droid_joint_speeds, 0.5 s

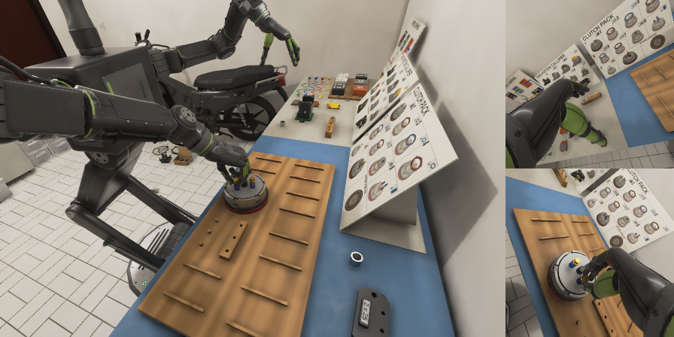R joints 119 41 -131 127 -128 42 -104, 435 -109 105, 1 0 -100, 88 47 1, 7, tips 15 35 124, 24 59 125, 6 55 126, -10 40 66, -22 39 60. L joints 91 58 -56 105 73 -97 40, 495 292 317, 0 0 -100, -100 0 0, 96, tips 15 12 123, 21 -106 124, 4 -106 125, -13 -107 122, -28 -104 102. Torso joints 374. Base. Camera 624 -566 505, -23 77 -60, 97 24 -7

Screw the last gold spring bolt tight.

[-0.14, -0.25, 0.22, 0.05, 0.02, 0.80, 1.00, 1.00, 0.002, 0.024, -0.008, -0.002, -0.016, -0.004, 0.000, -0.005, -0.005, 0.000, 0.000, -0.010, 0.003, 0.001, -0.009, -0.01, 0.00, 0.00, 0.00, 0.00, 0.01, 0.00, 0.00, 0.000, 0.000, 0.000, 0.000, 0.000, 0.000, 0.000, 0.000, 0.000, 0.000, 0.000, 0.000, 0.000, 0.000, 0.000, 0.002, 0.000, 0.000, 0.000]
